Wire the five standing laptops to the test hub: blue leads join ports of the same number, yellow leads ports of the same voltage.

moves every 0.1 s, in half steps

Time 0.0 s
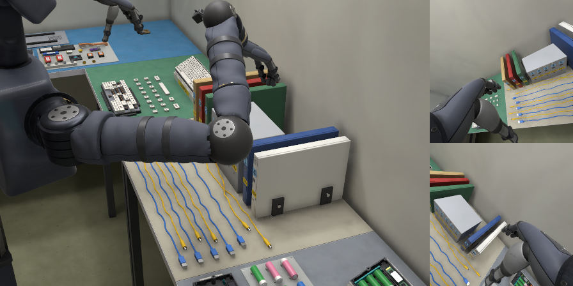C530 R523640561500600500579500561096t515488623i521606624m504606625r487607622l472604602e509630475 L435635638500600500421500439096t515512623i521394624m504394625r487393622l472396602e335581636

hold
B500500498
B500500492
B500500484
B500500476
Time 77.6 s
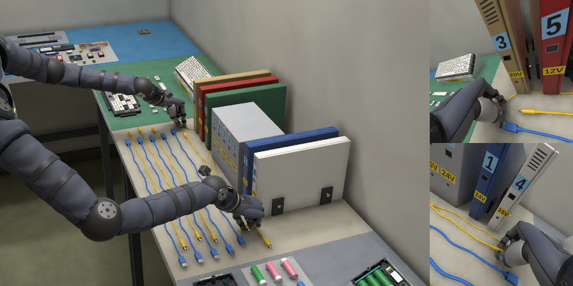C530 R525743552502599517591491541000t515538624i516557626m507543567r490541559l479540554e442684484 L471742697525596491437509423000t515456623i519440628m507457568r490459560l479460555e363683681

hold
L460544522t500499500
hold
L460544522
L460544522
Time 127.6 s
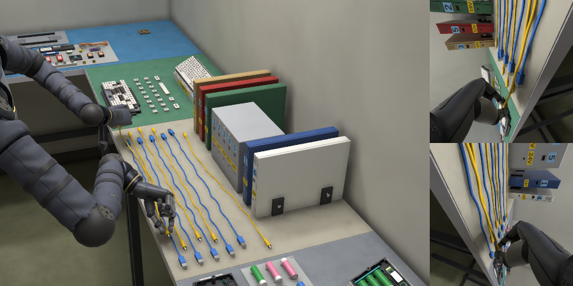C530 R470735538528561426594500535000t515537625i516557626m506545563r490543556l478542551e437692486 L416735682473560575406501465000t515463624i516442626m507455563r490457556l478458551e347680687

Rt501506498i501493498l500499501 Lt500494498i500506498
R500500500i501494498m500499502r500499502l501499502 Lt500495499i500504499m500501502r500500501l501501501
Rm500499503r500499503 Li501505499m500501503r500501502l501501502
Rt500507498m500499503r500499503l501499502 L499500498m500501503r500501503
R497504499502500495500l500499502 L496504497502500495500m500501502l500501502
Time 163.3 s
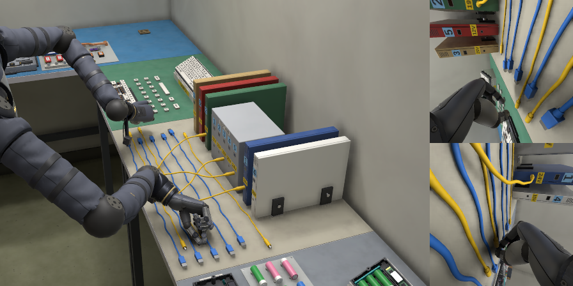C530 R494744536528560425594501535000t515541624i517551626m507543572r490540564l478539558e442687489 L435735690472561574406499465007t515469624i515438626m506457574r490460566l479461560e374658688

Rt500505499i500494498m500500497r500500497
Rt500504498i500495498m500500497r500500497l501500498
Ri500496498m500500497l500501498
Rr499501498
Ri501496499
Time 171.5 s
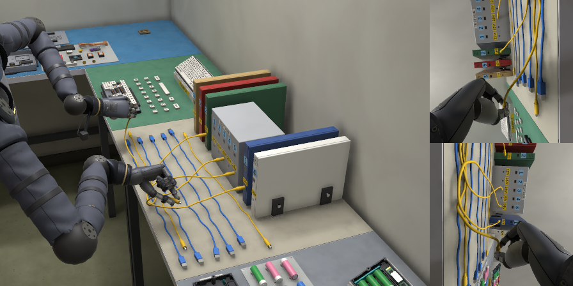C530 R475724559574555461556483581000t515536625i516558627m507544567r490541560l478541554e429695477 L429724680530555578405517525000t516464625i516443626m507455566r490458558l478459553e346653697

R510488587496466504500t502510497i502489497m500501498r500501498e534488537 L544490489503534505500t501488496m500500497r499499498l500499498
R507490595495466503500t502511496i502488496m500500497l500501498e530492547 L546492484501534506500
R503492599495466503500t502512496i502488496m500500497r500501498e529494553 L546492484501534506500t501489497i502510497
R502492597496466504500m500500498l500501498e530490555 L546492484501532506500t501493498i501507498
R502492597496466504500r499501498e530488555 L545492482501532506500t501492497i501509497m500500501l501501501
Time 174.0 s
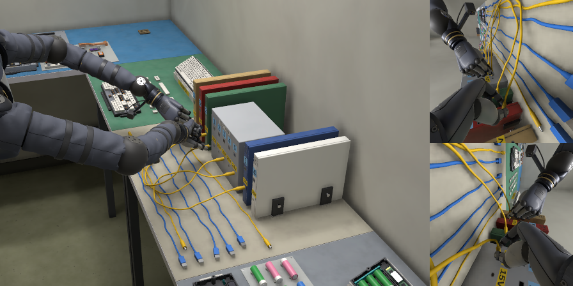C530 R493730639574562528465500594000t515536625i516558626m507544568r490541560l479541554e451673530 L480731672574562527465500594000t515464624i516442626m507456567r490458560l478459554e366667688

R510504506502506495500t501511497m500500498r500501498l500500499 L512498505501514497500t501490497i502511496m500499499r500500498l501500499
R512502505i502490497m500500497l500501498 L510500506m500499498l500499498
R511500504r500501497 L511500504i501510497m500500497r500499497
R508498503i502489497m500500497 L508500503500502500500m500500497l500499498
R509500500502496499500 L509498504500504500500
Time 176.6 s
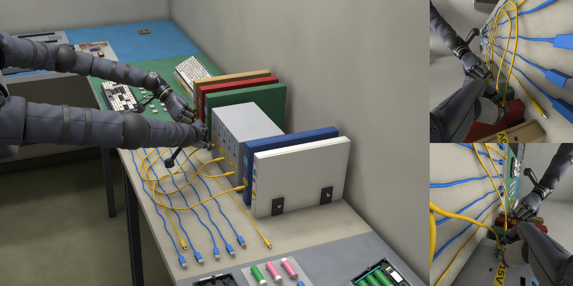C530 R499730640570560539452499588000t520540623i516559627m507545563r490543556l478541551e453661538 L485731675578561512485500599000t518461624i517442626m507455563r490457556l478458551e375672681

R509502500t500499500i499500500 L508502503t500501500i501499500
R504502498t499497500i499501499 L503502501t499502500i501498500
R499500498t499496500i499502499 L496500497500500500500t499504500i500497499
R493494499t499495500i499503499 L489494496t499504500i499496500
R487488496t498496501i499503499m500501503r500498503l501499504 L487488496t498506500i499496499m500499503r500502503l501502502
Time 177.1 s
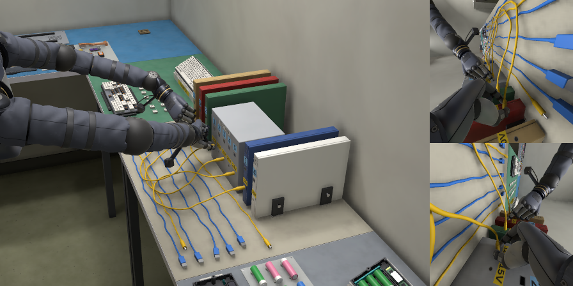C530 R499730640571560538453499588002t519536623i515562626m507545563r490543556l478541551e454663534 L485730675578561512485500599003t518465624i517438626m507455563r490457556l478458551e373672684

R479480488500504500500t497496501i500502499m500499504r500499503l500499503 L479478495500496500500t498504500i499499499m500500506r500501503l500501503
R474474479498508501500t497497501i500500499m499499508r500498506l501498506 L471472492500492500500t497502500m500501505r500502506l501502505
R470472466500516500500t497498500i500498500r500499503l500499503 L462472490500482500500t498501500i499501500m500501504r500501503l500501503
R469474455500524500500r500500502l500500503 L455474491500474500500l500500502
R477478454500526500500t499499500m500500502r500500502l500500502 L460480491500474500500m499500502r500500502l500500502
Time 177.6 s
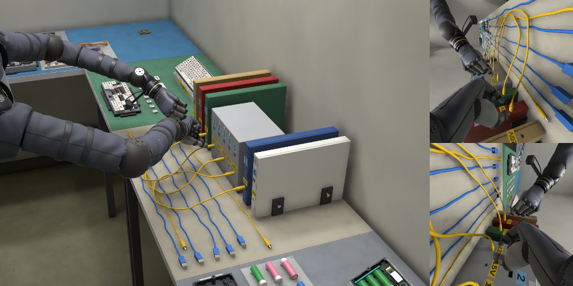C530 R492723633574560529464500593007t515532624i515563626m506543571r490541562l478539556e453672521 L476724674576561522472500596008t515469624i515436626m507456569r490459562l478460556e361664691

R483484462500522500500m500500502 L468488494500478500500i500501500m499500502
R485492465500520500500m500500502r500500502l501500502 L475492495500480500500m500500502
R486494467500520500500m500500502r500500502 L477492494500482500500m500500502r500500502l500500502
R487494466500518500500l501500501 L479492493500482500500m500500502
R491496464499518498500 L479494497500482500500m500500502r500500502
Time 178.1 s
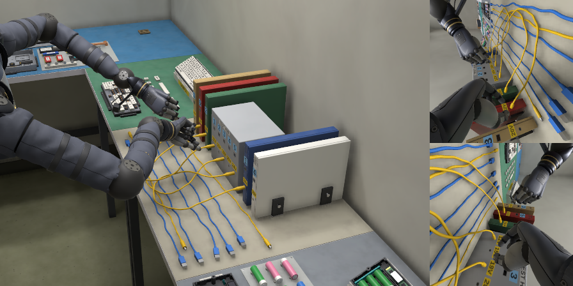C530 R488720622578560514482499598007t515531624i515562626m506543574r490541565l479540559e450680512 L468721672571561537454500589007t515469624i515437626m506456572r490459564l478460559e360647695

R493496463500518500500r500499501 L479496502500482500500m500500502r500501501l501501501
R492498462500518500500 L478500504500480500500r500501501
R495498446500526500500r500499501e491514473 L472502507500472500500e515462495
R498500429500534500500e496506482 L468502507501466502500e507476496
R499502418500536500500e484520463 L465500506501462502500e498496501
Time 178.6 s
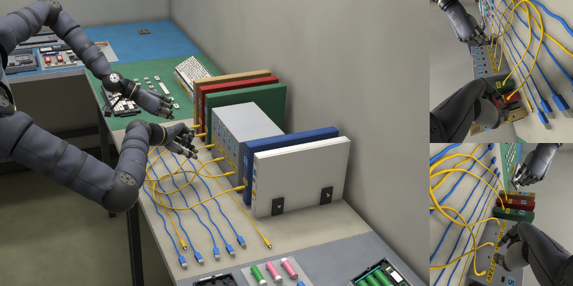C530 R486720607580560496506499600007t515531624i515562626m506543574r490540566l479539559e447684505 L461720674560561552434500575007t515469624i515437626m506457574r490460566l479461560e364636694

R498502416500536500500e478526464 L465500506501460502500e490512503
R499502418498538501500e482520469 L464502509500462500500e488524504
R500502420497538499500e486514471 L465502511500462500500e488530504
R500502420500538500500e486512471 L467502510500462500500e490536503
R500502420500538500500e487510473 L469502509502462499500e494538501
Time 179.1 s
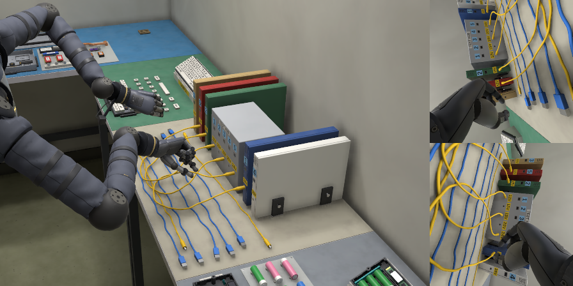C530 R486720583573561469540499592007t515531624i515562626m506543574r490540566l479539559e442689496 L450721677537561570412500547007t515469624i515437626m506456574r490460566l479461560e361642695

R502502419498536501500e486508476 L467500510502460499500e503530496
R502502419498536501500e487506475 L467500510500460500500e513518496
R501502417498538501500e487504475 L469500509500462500500e521512492
R503502418499538498500e487504475 L469502509500462500500
R501506421499536498500 L468504512502462499500
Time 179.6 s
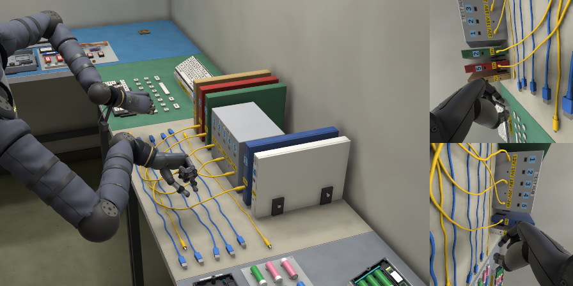C530 R486721559558561445569499572007t515531624i515562626m506543574r490540566l479539559e439690488 L440721680509561579401500511007t515469624i515437626m506456574r490460566l479461560e363647694

R499512422498536501500 L467510510503462501500
R495524428498536501500 L468524507501462502500
R492538439500534500500 L468538503500464500500
R487548451500532500500 L467548501500468500500
R486548458498528501500 L471548501500472500500e523530484
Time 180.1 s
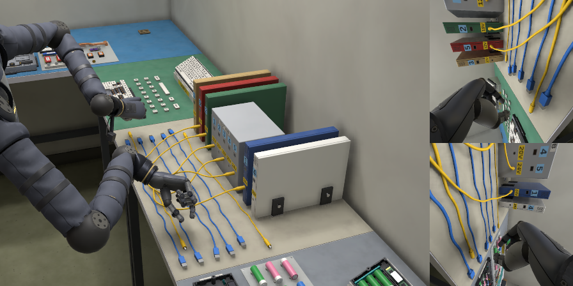C530 R483729540537561430589500546007t515531624i515562626m506543574r490540566l479539559e433694483 L430729682482560578403500477007t515469624i515437626m506456574r490460566l479461560e369656690

R487538470498520501500 L478538500500478500500
R492524479500514500500 L487524500502486499500
R497512490 L493512499
L497504499500498500500
hold
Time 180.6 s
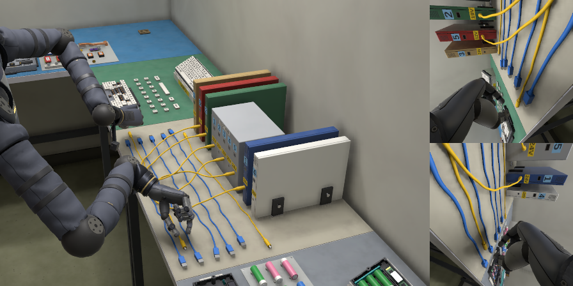C530 R481735535529561426593500536007t515531624i515562626m506543574r490540566l479539559e431697484 L426735682473560575406501466007t515469624i515437626m506456574r490460566l479461560e372660688

hold
R500506500 L501506502
R500514500 L501514502501500502500
R500526500500502500500e501504506 L501524502
R500532500 L504530503498498501500
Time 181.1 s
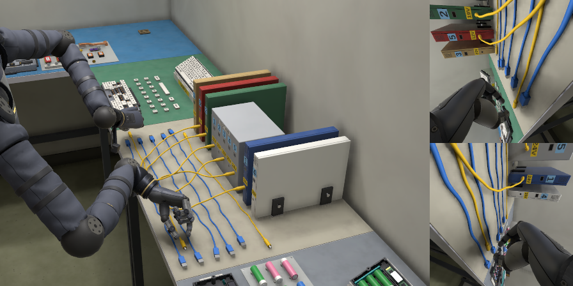C530 R481738535528561426593500536007t515531624i515562626m506543574r490540566l479539559e431697484 L426738682473560575406500466007t515469624i515437626m506456574r490460566l479461560e373661687

R500528500 L501530502
R500524500 L500524500500500500500
R500518500499500498500 L500518500
R500512500 L500512500
R500506500500500500500
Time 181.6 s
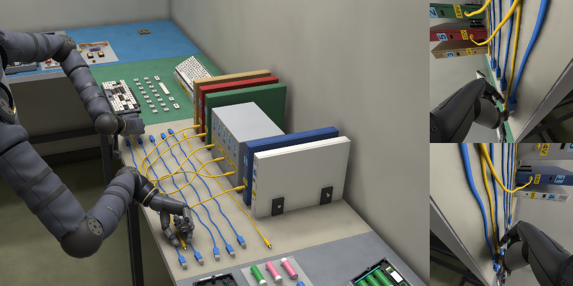C530 R481744535528560425594500535007t515531624i515562626m506543574r490540566l479539559e430699485 L427744682472560575406499465007t515469624i515437626m506456574r490460566l479461560e374665686

hold
L500500500
hold
Rt501504500i501495500 Lt500497501i501505500
R500504500i501494500 L500504500i501506500
R500506500t500505500i501493500 L500506500t500496500i501506500
Rt500504500i501492499 Lt500494499i501508499
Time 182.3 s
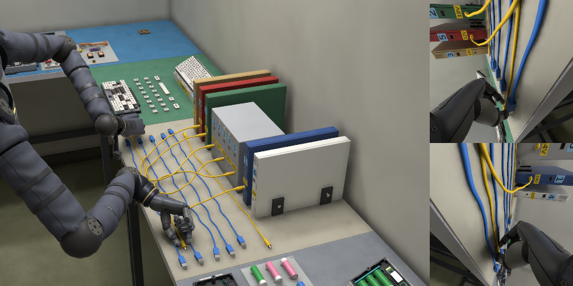C530 R482744535528560425594499535002t515535624i515560627m506543574r490540566l479539559e429699485 L427744682472560575406500465004t515467625i515439626m506456574r490460566l479461560e374665685

Rt500504500i502491499 Lt500498499i501509499
Rt500501499i501494498 Li501509499
Rt501507498i502489497m500500499r500500499l500500499 Lt500498499i501508497
Rt501512497i502484495m500500497r500500497l500500497 Lt501492498i502511496m500500498r500500498l500499498
Rt501512497 Lt501489497i502513495m500500497r500500497l501500497
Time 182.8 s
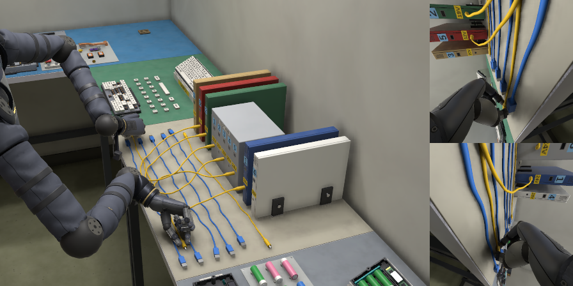C530 R482744535529560425594499535000t515536624i516557627m506543573r490540565l479539558e429699486 L427744682473560575406501465000t515464624i516442627m506456574r490460566l479461560e374665685

Ri503485495m500500497r500500497 Lm500500497
Rm500500497r500500497l501501498 Li502514495m500500497r500500497l501500497
Rm500500497l501501498 Lm500500497r500500497
R497496499m500500497r500500497l501501498 L496498500m500500497l500500497
R497486499m500500497r500500497l500500498 L496488500m500500497r500500497l500500498e500486504
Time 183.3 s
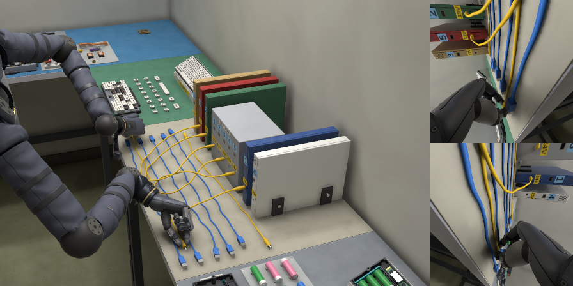C530 R481744536528560425594500535000t514537625i517556627m506543568r490540560l479540555e430699485 L427744682472560575406500465000t515463624i516443626m506456569r491460561l479461555e374665686

R494468496 L494468496t502493498i502511496m500500497l500500498
R484458495501500497500t502508497i501489496m500500497r500501498l500500498 L487456491501500497500t501495499i501507498m500500497r500499498l500499498
R465466488504500487500t501505498i500492497m500501498l500501499 L467464483504500487500t501496499i501506498l500499499
R448480486509500478500m500501500r499502500 L449480479509498478500m500499500r499498500l500499500
R443504484511500472500t501508498m500500502r499501501l500500501 L443504475511500472500t500494498i501507498m500500501
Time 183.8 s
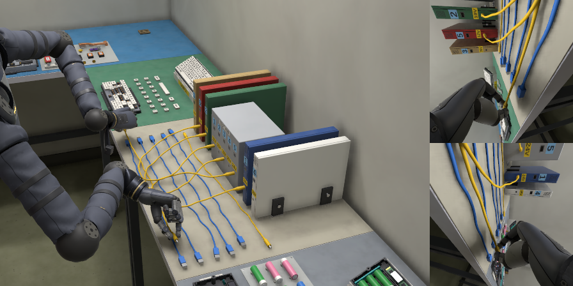C530 R474736534534560428593490535000t515535625i516556626m506544565r490541558l479541552e427698480 L420736679477560577407509465000t516464624i516443626m507456565r490459558l479460553e370663688

R449524483510500470500t501509498i501492498m500500502 L449524479511500472500t500492498i501508498e491536491
R467536488507500479500t501510497i501491497e456526488 L466536486508500480500t500491497m500500499r500499499l500499500e502536486
R487538496504500489500t501507498i501492498e456528497 L486538494505500488500t500495498i501506498e504532485
R500532500502502495500e469522505 L497532499t500495499m500500501r500500501e504524487
R505526502m500500501r500500501l501500501e481514507 L504526503l501501501e506514490
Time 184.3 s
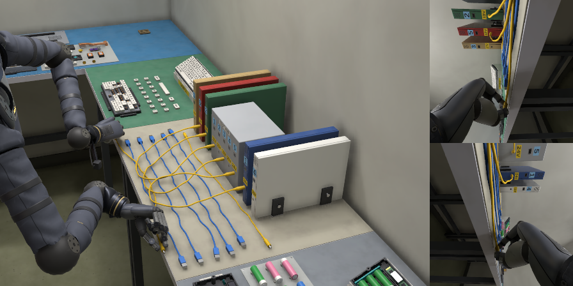C530 R468744531543558431590473534000t515536624i516557627m506544566r490541559l478541553e417704478 L413744676487558581410527467000t515464624i516443626m507456565r490458558l478459553e369671685

R504518503e489508505 L504520503500500500500
R503516501i502490497 L503516501i501507498
R503514501t505507498i502488496m500500499r500500499 Lt503494498i502509497
R503512501t505508498i502487496r500501498l500500499 Lt503493498i502510497m500500499r500500499l500499499
R502506499t505509498i502486496m500500497l500500498 L501506502t503492498i502511497m500500498r500499498
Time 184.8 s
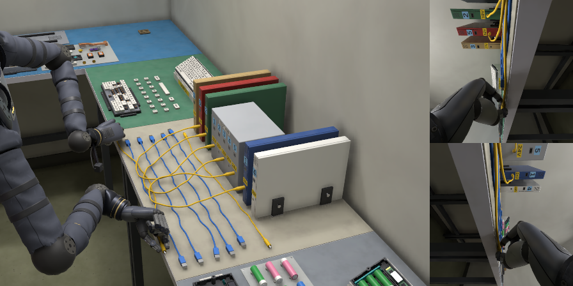C530 R468745531544557431590471533000t512537624i516557627m506544567r490541559l479541554e416705479 L413745676488557581410528467000t514463624i516442626m507456567r490458560l479460554e370672684

R499496498499498503500t505510497i502485495r500501498 L500496500t503491497i502512496m500500497l500499498
R497478499497494504500t505511497m500501497r500501498l500501498 L499478498499504503500t503491497i502514496r500499498e482490513
R498460501497488504500r500501498 L501458497499510503500t503490497i502513496m500499498r500499498l500499498e472480521
R503448505496480502500t502509498i502490497 L506448495502520504500t502493498i501508498e468472525
R510446511495472503500t501507498i501493498m500500501r500500501l501500501 L517446494503528505500t502495498i501505498m500500501r500501500l500500501e463470525
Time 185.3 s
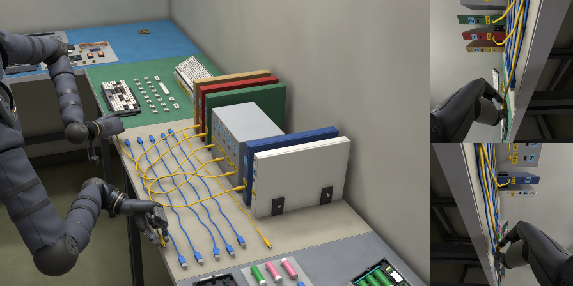C530 R468738532549557434587474542001t515535625i516556626m506545563r490543556l478542551e418702474 L414738676493557582407526474000t515464624i516443626m507455564r490457557l478458551e365669688

R521452514495468503500m500499503r500499502l501499502 L529454490501534506500t501494498m500501502r500501502l501501502
R530462514495464503500t501508498r500499503 L540462487501536506500m500501503r500501503
R534470514494462505500m500499503l500499502 L545470482504538507500l501501502
R534474514494462505500t501509497i501492497 L549472478504538507500t501493498i501506498
R534474514495464503500t501510497i502490497m500500501 L549476478501536506500t501492498i501507498
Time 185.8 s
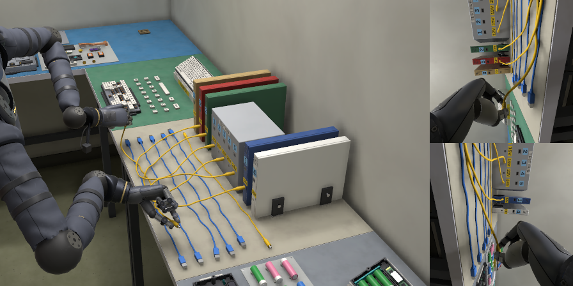C530 R477727537567556450569480570000t515535625i516556627m506544567r490542559l478540554e423690464 L426727671517555581402519508000t515465624i516443626m507456567r490458559l479459554e360659693

R534476514495464503500t501511497m500500499r500500499l500500499 L552478474501536506500t501491498i501508498m500500499r500500499l500500499
R536480518495462503500t501511497i502488496m500501497r500501498l500501498 L555482463504538507500t501490497i501509497m500500498r500499498l500499498e498486505
R537486520493462504500t501512496i502486495m500500497r500501497 L561484452503538505500t502489497i502511497e513492498
R536490522494462505500m500501497l501501498 L567488442501538506500i502511496m500499498r499499498l500499498e534486492
R537490524496462504500 L570490434501538506500m500499498r499500498
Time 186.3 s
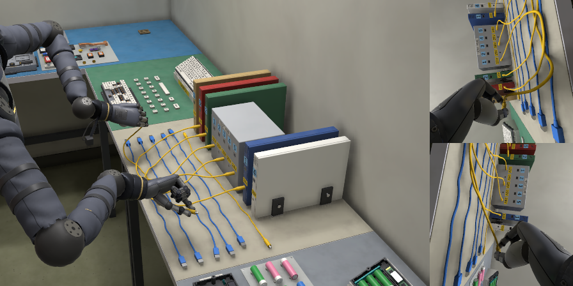C530 R487722543579556473540487591000t515535625i516556626m506544564r490543557l478541552e428678457 L443722660541556572410513542000t515464624i516443626m507456565r490457558l478459552e364655693

R537492524496462504500l500500499 L571492431502536508500t502490497i501510497
R537492524495462503500 L571492431501536506500i501510497e555484479
R538492526493462504500 L570492434501538506500t502489496r500499499e551476481
R538494526494464505500 L571494436502538508500t502488496e553478476
R540498527496464504500 L572498439501538506500t502489496e550480475
